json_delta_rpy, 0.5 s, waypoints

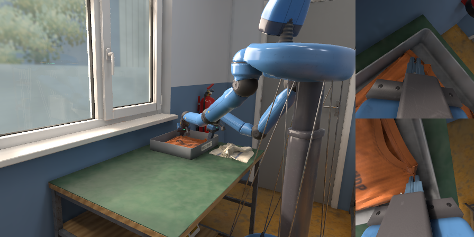R 606 -88 40, 24 6 -97, 22 -98 0, 4. L 811 19 44, 59 -25 -77, -43 -90 -4, 4. Base. Camera -673 1166 546, 79 -59 -20, -59 -80 2

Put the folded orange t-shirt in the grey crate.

{"right": {"position": {"x": 0.0, "y": 0.0, "z": -8.0}, "rotation": {"roll": -0.2, "pitch": 1.0, "yaw": -0.5}, "grip": 0.00}, "left": {"position": {"x": 0.0, "y": 0.0, "z": -6.0}, "rotation": {"roll": 0.0, "pitch": -0.2, "yaw": 0.0}, "grip": 0.05}, "base": {"forward": -0.2, "left": -0.1, "turn_left": 0.0}}
